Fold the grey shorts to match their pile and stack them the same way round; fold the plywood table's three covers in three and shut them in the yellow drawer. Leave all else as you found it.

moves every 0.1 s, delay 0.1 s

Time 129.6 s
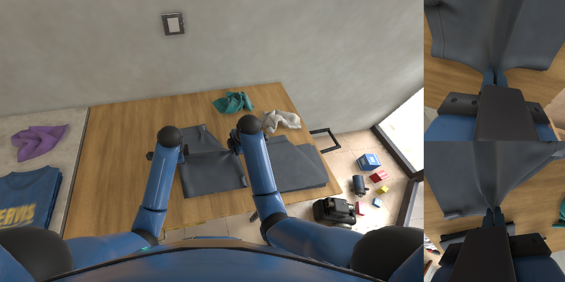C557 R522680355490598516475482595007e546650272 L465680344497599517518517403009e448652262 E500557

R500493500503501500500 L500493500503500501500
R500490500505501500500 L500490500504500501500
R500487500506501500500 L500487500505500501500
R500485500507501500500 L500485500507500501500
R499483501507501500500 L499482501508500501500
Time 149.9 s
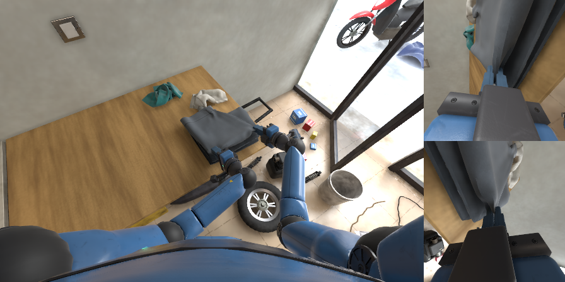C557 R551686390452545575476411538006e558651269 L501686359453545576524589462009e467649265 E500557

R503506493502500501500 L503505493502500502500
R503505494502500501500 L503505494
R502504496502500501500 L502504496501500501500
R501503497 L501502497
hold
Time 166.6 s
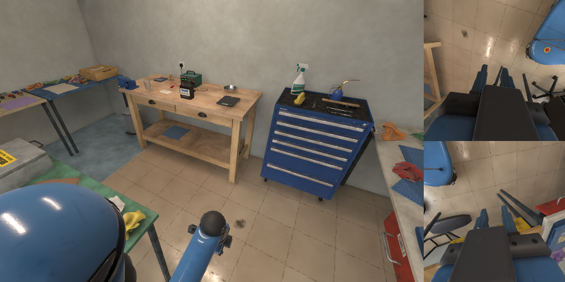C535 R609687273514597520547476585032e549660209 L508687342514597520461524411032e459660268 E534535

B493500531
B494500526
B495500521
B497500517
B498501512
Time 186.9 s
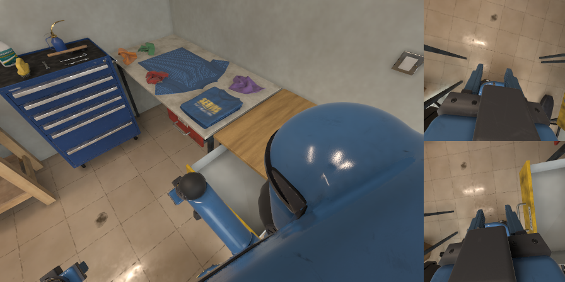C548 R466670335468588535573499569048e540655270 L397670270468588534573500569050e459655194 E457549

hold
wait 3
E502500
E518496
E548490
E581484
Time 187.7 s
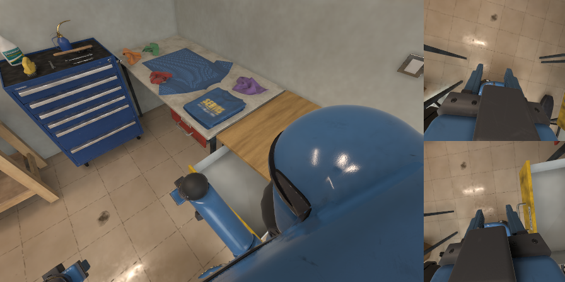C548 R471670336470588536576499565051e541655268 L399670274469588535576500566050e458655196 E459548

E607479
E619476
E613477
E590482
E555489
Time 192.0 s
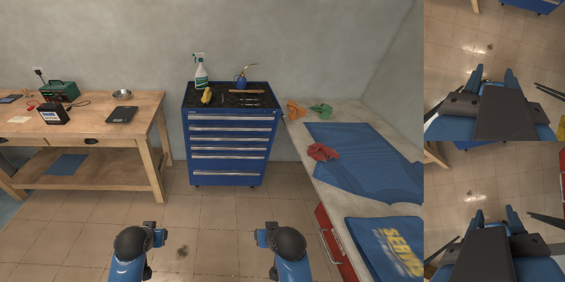C540 R545673328500588547600499500051e554658228 L450673328500588547600500500050e443658228 E500540

B533501500
B531501500
B528501500
B526501500
B523501500
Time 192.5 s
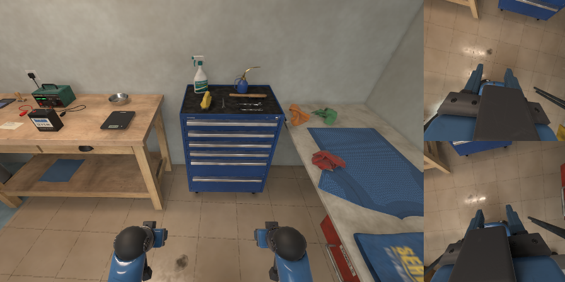C540 R545673328500588547600499500051e554658228 L450673328500588547600500500050e443658228 E500540

B520501500
B517501499
B515500499
B511500500
B508500500
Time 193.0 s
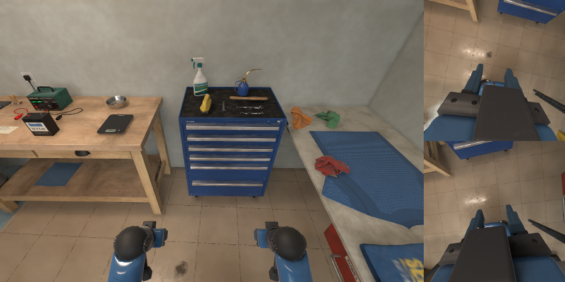C540 R545673328500588547600499500051e554658229 L450673328500588547600500500050e443658229 E500540

B505500500
hold
B501500502
B504500505
B507500509
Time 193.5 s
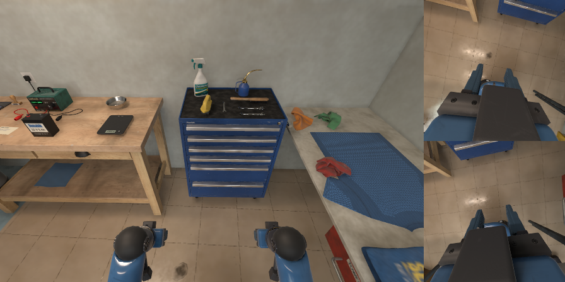C539 R545673328500588547600499500051e554658231 L450673328500588547600500500050e443658231 E500540

B510500513
B512500516
B515500519
B517500522
B519499525
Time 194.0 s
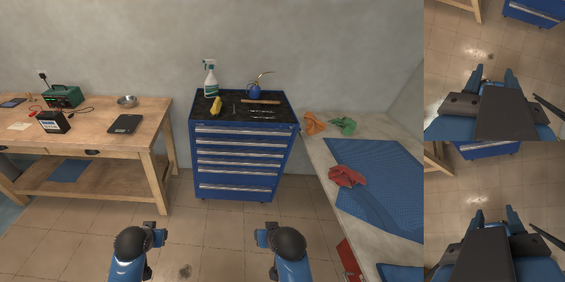C539 R545673328500588547600499500051e554658230 L450673328500588547600500500050e443658230 E500540

B521499528
B524500532
B527500535
B529500537
B531500539
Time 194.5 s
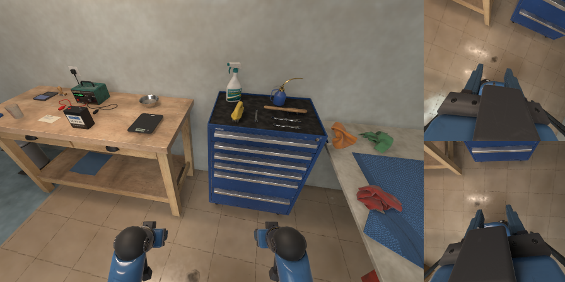C539 R545673328500588547600499500051e554658228 L450673328500588547600500500050e443658229 E500540

B532500542
B534500545
B536500547
B538500549
B539501551
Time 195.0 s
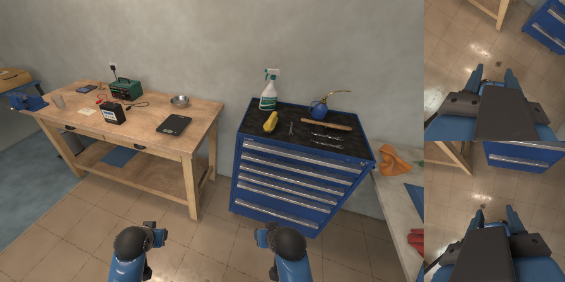C539 R545673328500588547600499500051e554658230 L450673328500588547600500500050e443658230 E500540

B540501552
B541501553
B543500555
B543500556
B544501558
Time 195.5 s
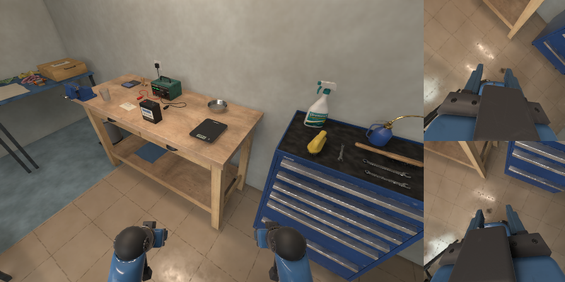C539 R545673328500588547600499500051e554658230 L450673328500588547600500500050e443658230 E500540

B544501558
B545501558
B545501558
B545501558
B544500559
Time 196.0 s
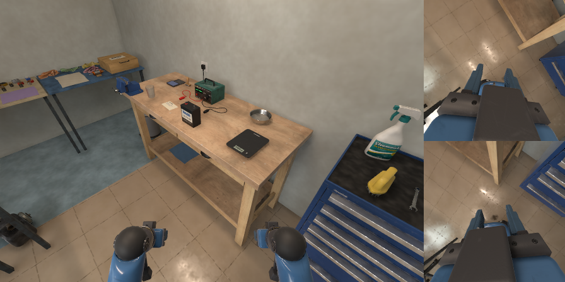C540 R545673328500588547600499500051e554658230 L450673328500588547600500500050e443658230 E500540

B544500558
B544501558
B544501557
B543501556
B542501554
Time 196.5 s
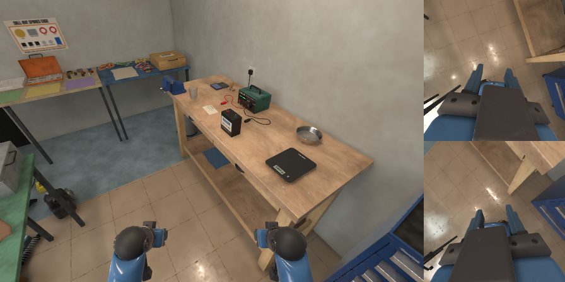C540 R545673328500588547600499500051e554658226 L450673328500588547600500500050e443658229 E500540

B541500553
B540500552
B538500550
B537500548
B535500546
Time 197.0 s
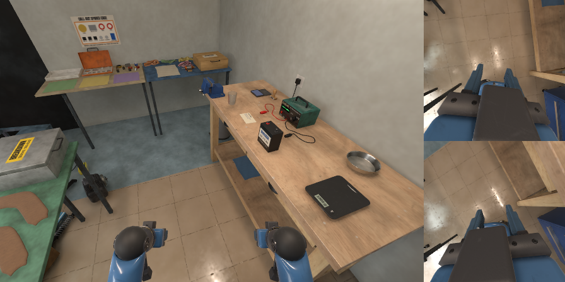C540 R545673328500588547600499500051e554658227 L450673328500588547600500500050e443658229 E500540

B533501544
B532500541
B530500538
B527500536
B525500534
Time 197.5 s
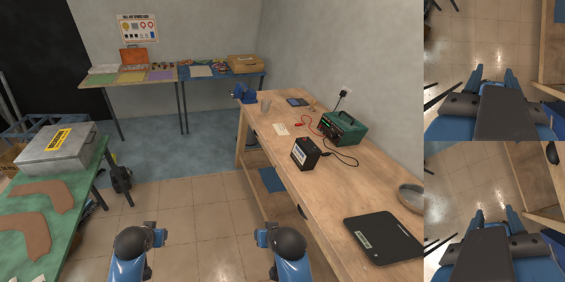C540 R545673328500588547600499500051e554658230 L450673328500588547600500500050e443658229 E500540

B524499531
B521499527
B519500524
B516500521
B514500518
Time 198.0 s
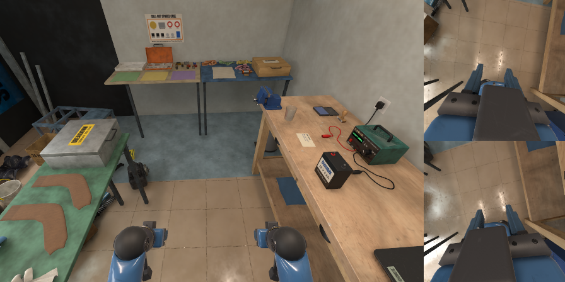C540 R545673328500588547600499500051e554658230 L450673328500588547600500500050e443658229 E500540

B511500514
B508500511
B506499508
B503499504
hold
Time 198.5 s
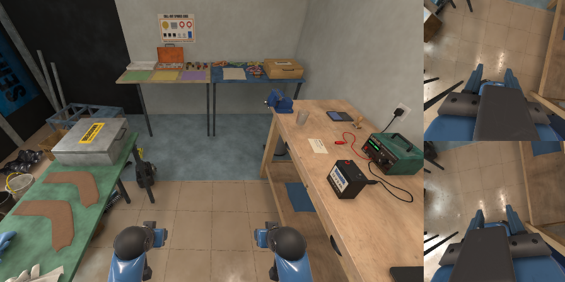C540 R545673328501588547600499500051e554658230 L450673328500588547600500500050e443658229 E500540

hold
hold
hold
hold
hold
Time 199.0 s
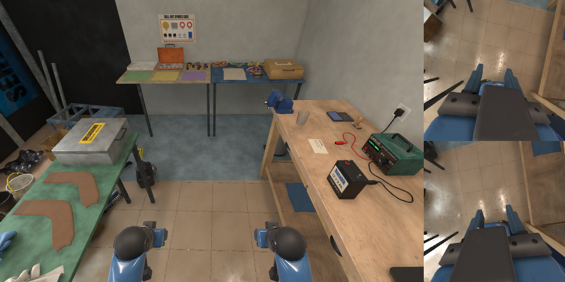C540 R545673328500588547600499500051e554658230 L450673328500588547600500500050e443658230 E500540

E507502
E529507
E559513
E583518
E588519
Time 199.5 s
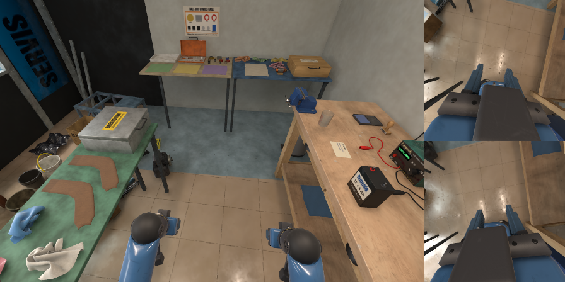C542 R564672317510588546598499480051e553657219 L471672336510588546598500480050e444657242 E512543

E570516
hold
hold
hold
hold
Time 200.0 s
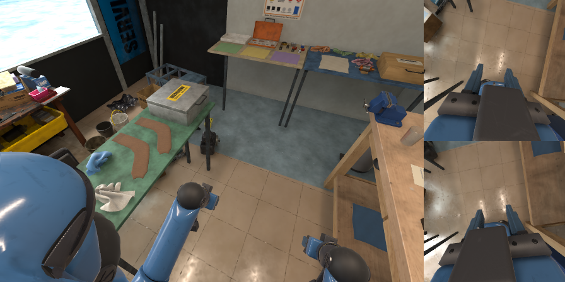C545 R582671299521588542590499457051e548656207 L497671340520588542590500457050e448656255 E526546

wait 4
B501500500
B503500500
B504500500
B505499501
B507499501
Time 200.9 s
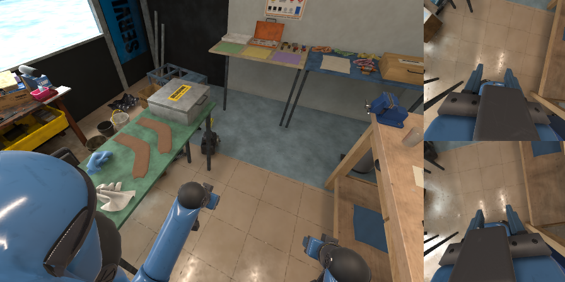C545 R583671299521588542590499457051e548656207 L497671340520588542590500457050e448656255 E526546

B509499500
B510500500
B511500501
B513499501
B514499501
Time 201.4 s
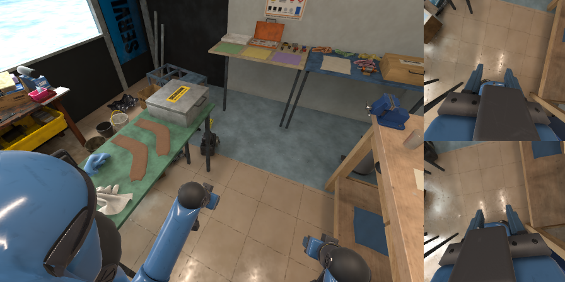C545 R583671299521588542590499457051e548656207 L497671340520588542590500457050e448656255 E526546

B515499501
B517499501
B519498501
B520499501
B521499501
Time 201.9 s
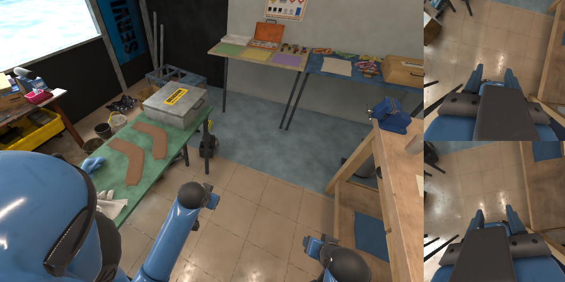C545 R583671299521588542590499457051e548656207 L497671341520588542590500457050e448656255 E526546

B522498501
B523498501
B524499502
B525498502
B527498501
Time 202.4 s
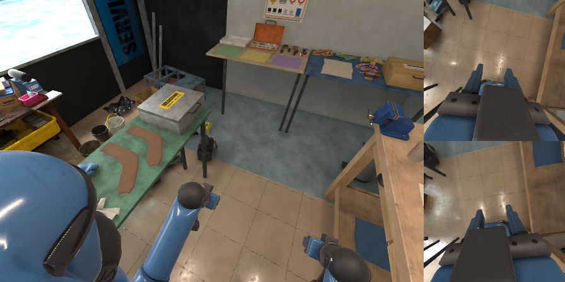C545 R582671299521588542590499457051e548656207 L497671340520588542590500457050e448656255 E526546

B529498501
B530498502
B530498502
B531498502
B532498502
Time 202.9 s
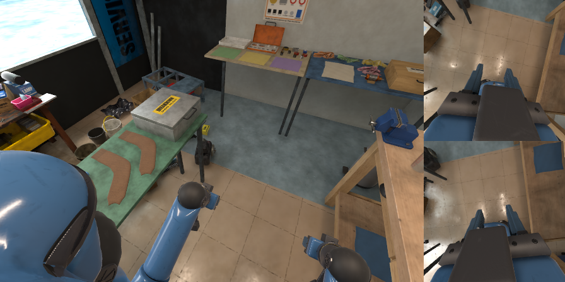C545 R583671299521588542590499457051e548656207 L497671340520588542590500457050e448656255 E526546

B534498502
B535498502
B536497502
B536497502
B537498502
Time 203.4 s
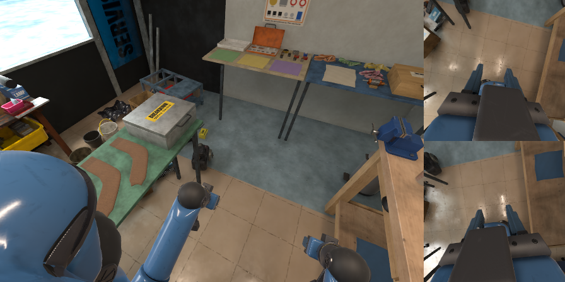C545 R583671299521588542590499457051e549656209 L497671340520588542590500457050e449656257 E526546

B538498502
B539497502
B540497502
B541498502
B541498503
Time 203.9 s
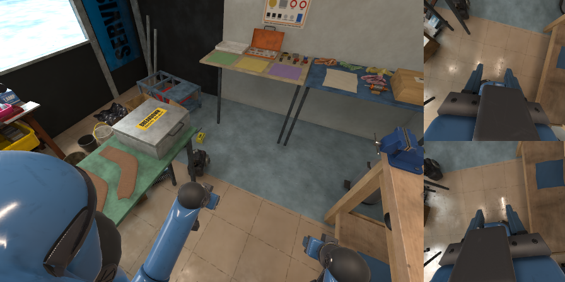C545 R583671299521588542590499457051e549656209 L497671340520588542590500457050e449656257 E526546

B542497503
B542497502
B543497502
B544497503
B544497503
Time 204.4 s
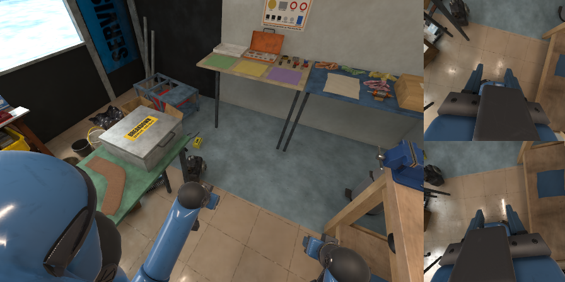C545 R583671299521588542590499457051e548656207 L497671340520588542590500457050e448656255 E526546

B544497502
B545497502
B545497503
B545497503
B545497503
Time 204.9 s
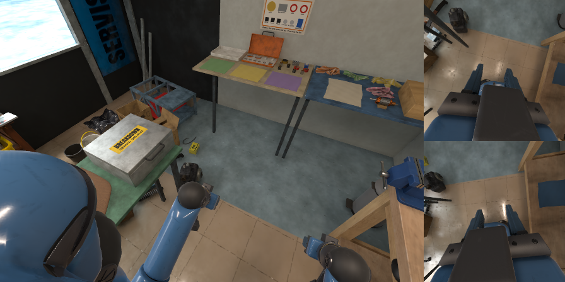C545 R583671299521588542590499457051e550656209 L497671340520588542590500457050e450656257 E526546

B546497503
B546497502
B547497502
B547497503
B546497503
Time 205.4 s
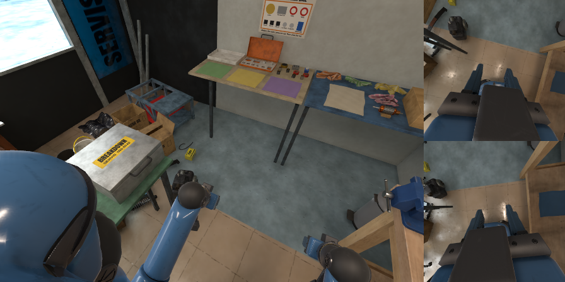C545 R583671299521588542590499457051e550656209 L497671340520588542590500457050e450656257 E526546

B546497503
B546497503
B547497502
B546497502
B546497503
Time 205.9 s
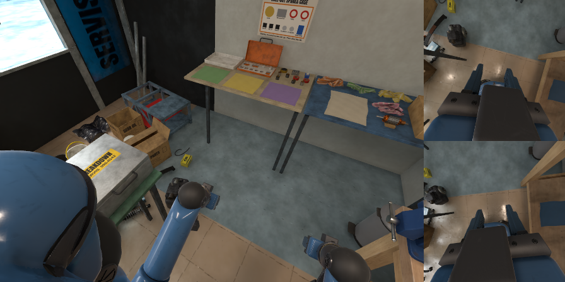C545 R583671299521588542590499457051e550656209 L497671340520588542590500457050e450656257 E526546

B546497503
B546497503
B545497503
B544497502
B544497502
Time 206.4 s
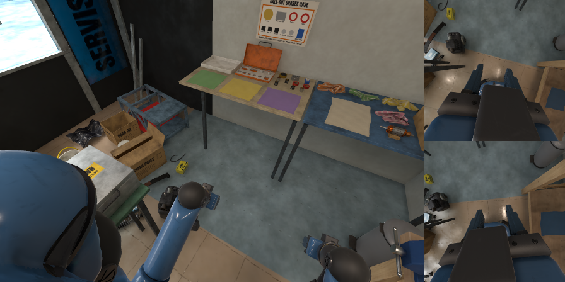C545 R583671299521588542590499457051e549656209 L497671340520588542590500457050e449656257 E526546

B544497503
B544497503
B543497502
B542497502
B541497502
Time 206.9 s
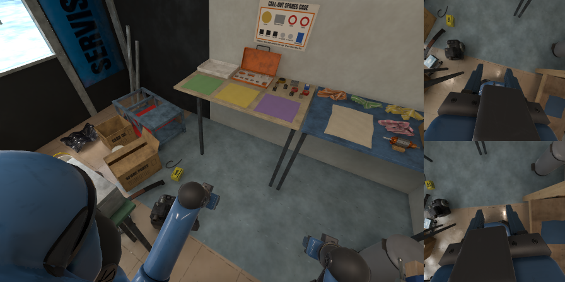C545 R583671299521588542590499457051e548656207 L497671340520588542590500457050e448656255 E526546

B541497502
B541498503
B540498503
B538497502
B538497502
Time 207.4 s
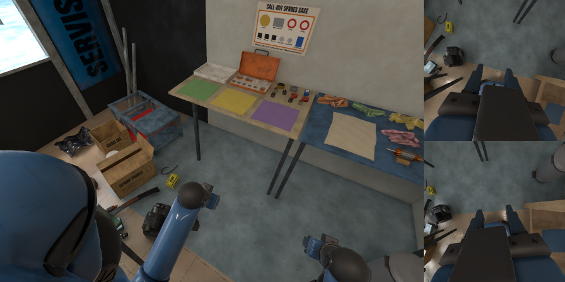C545 R583671299521588542590499457051e548656207 L497671340520588542590500457050e448656255 E526546

B537498502
B536498502
B535497502
B535497502
B534498502
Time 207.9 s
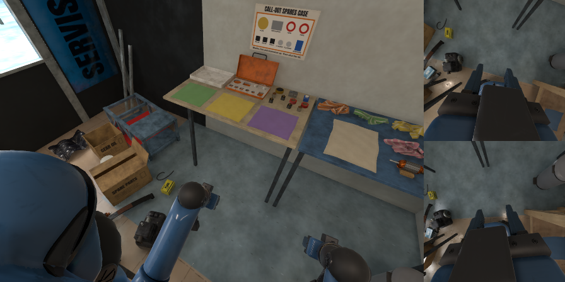C545 R583671299521588542590499457051e548656207 L497671340520588542590500457050e448656255 E526546

B532498502
B531498502
B530498502
B529498501
B527498501
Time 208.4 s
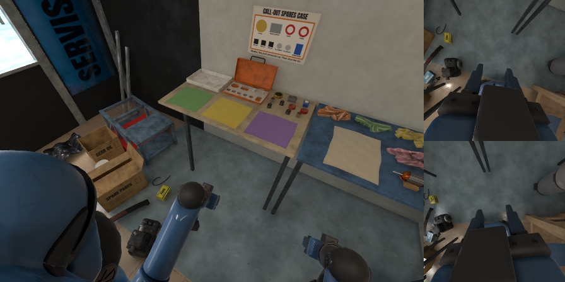C545 R583671299521588542590499457051e549656208 L497671340520588542590500457050e449656256 E526546

B526498502
B526498502
B525499501
B523499501
B521499501
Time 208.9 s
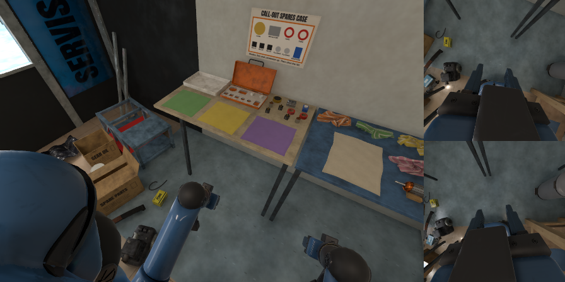C545 R583671299521588542590499457051e548656207 L497671340520588542590500457050e448656255 E526546

B520498501
B519498501
B518499501
B517499501
B515499501
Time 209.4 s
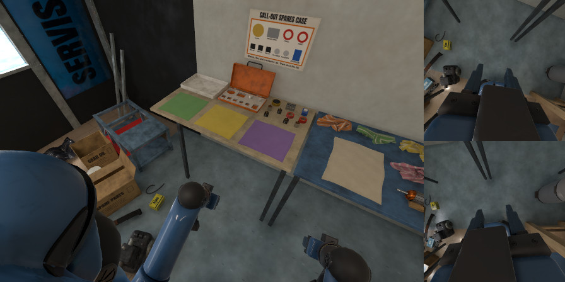C545 R582671299521588542590499457051e548656207 L497671340520588542590500457050e448656255 E526546

B514499501
B512499501
B511499501
B509500501
B508500500
